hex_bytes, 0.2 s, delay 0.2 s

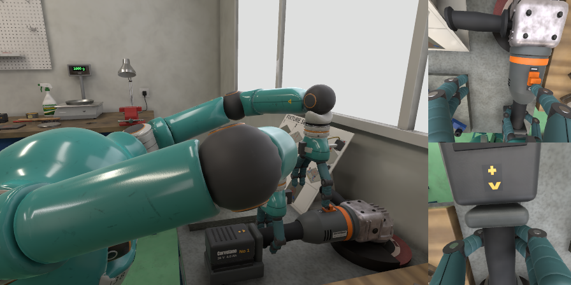R 128 399 550, 1 100 0, -20 1 98, 6, tips 0 -16 143, 12 8 145, -12 7 146. L 248 305 641, 0 100 0, 21 0 -98, 108, tips 0 63 146, 12 -62 147, -12 -62 147. Base. Camera 455, 0 26 97, 100 1 0

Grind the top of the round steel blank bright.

800800800800800800FFF8007FE8118008008008007EF7FD8A88F27B580379480524D800800800800800800800800800800800800
